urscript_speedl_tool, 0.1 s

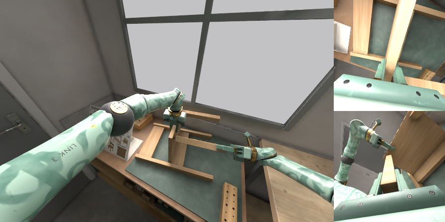R 252 469 338, -96 2 26, 19 73 65, 32. L 42 464 451, 0 100 2, 96 0 -29, 20. Base. Head 3 36. Camera 735, 0 59 81, 100 0 0

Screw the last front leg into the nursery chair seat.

speedl(in_tool([0.003, 0.005, 0.000, 0.03, -0.01, 0.93]), a=5) # right
rq_move(255) # right
speedl(in_tool([0.000, 0.000, 0.000, 0.00, 0.00, 0.00]), a=5) # left
rq_move(255) # left
set_base([0.000, 0.000, 0.00])
set_head([0.00, 0.00])
